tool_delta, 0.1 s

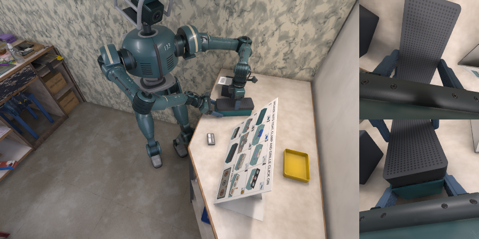R 187 813 801, 87 48 0, 0 0 -100, 80. L 267 754 797, 1 100 0, 0 0 -100, 80. Base. Camera 830, -4 74 67, 100 6 0

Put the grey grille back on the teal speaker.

R498500501500500500490 L500501510500499500492 B500500500
